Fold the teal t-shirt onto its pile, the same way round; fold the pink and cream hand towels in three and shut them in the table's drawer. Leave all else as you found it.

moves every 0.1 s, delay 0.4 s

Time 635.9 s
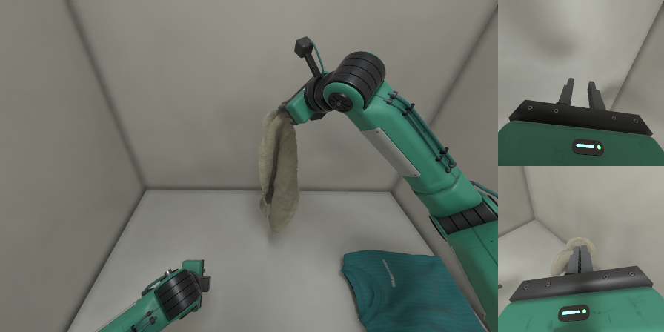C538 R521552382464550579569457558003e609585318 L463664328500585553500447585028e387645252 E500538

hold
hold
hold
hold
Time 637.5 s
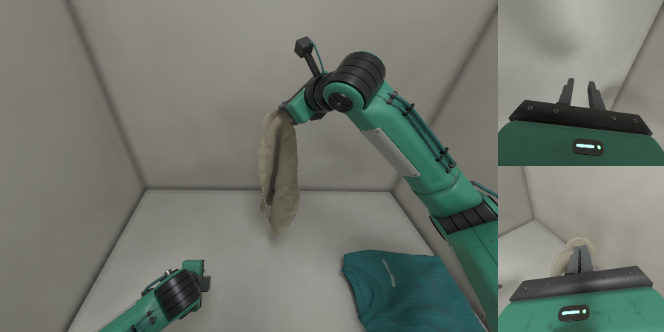C538 R521552382464550579569457558003e609585318 L463664328500585553500447585028e387645252 E500538

hold
hold
hold
hold
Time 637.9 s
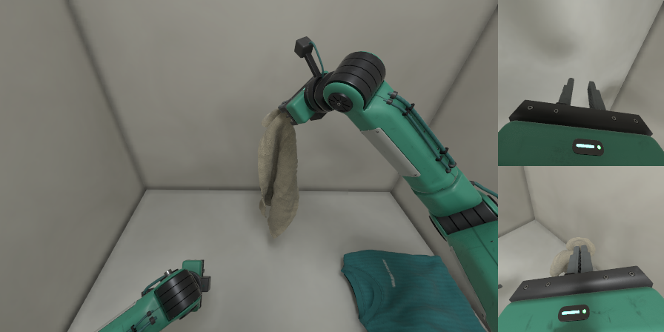C538 R521552382464550579569457558003e609585318 L463664328500585553500447585028e387645252 E500538

hold
hold
hold
hold
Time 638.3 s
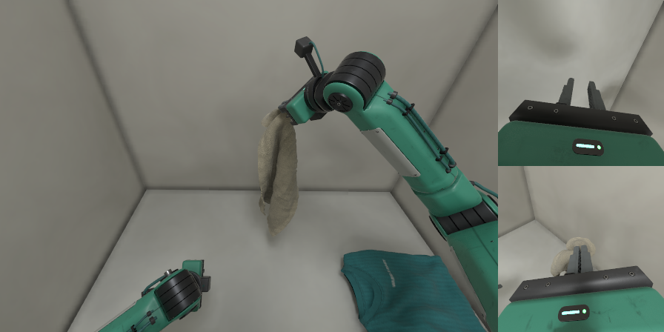C538 R521552382464550579569457558003e609585318 L463664328500585553500447585028e387645252 E500538

hold
hold
hold
hold
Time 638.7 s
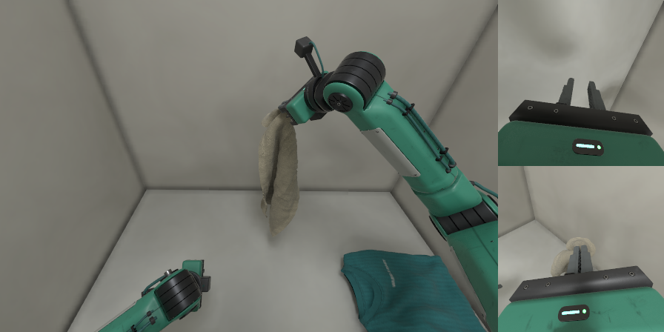C538 R521552382464550579569457558003e609585318 L463664328500585553500447585028e387645252 E500538

hold
hold
hold
hold
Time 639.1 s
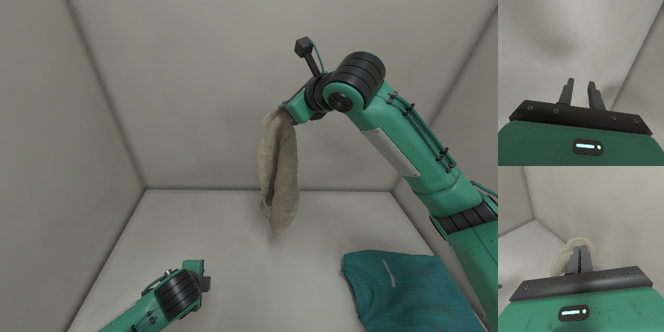C538 R521552382464550579569457558003e609585318 L463664328500585553500447585028e387645252 E500538

hold
hold
hold
hold
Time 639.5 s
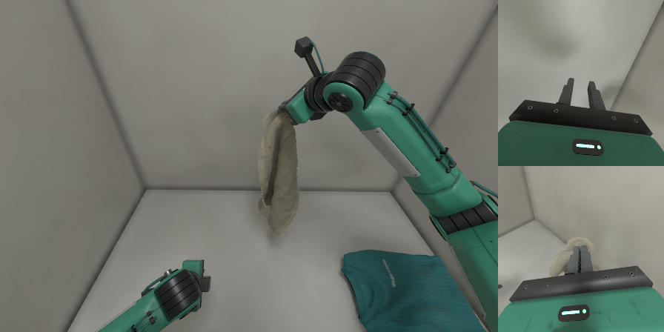C538 R521552382464550579569457558003e609585318 L463664328500585553500447585028e387645252 E500538

hold
hold
hold
hold
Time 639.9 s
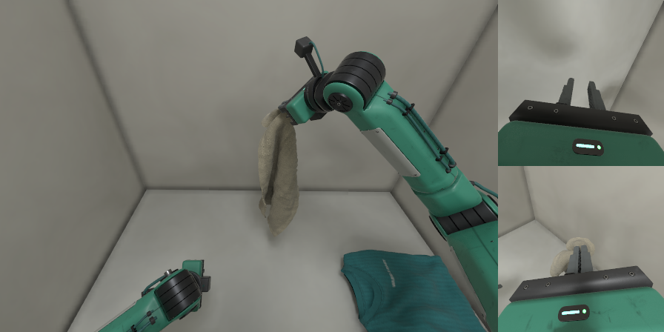C538 R521552382464550579569457558003e609585318 L463664328500585553500447585028e387645252 E500538

hold
hold
hold
hold
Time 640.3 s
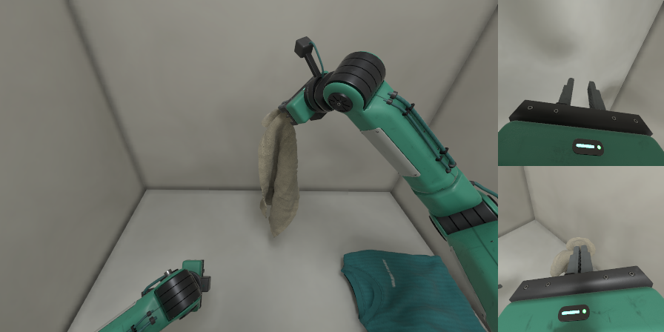C538 R521552382464550579569457558003e609585318 L463664328500585553500447585028e387645252 E500538

hold
hold
hold
hold
